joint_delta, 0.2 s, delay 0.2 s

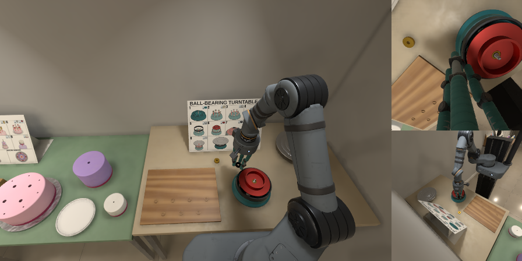R joints 53 -65 39 115 -7 29 5, 493 -53 130, 1 1 -100, -2 -100 -1, 28. Torso joints 863. Base. Camera 20 166 877, 68 -2 -73, -3 -100 0

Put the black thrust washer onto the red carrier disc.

R614467458577508466428491 B500500500
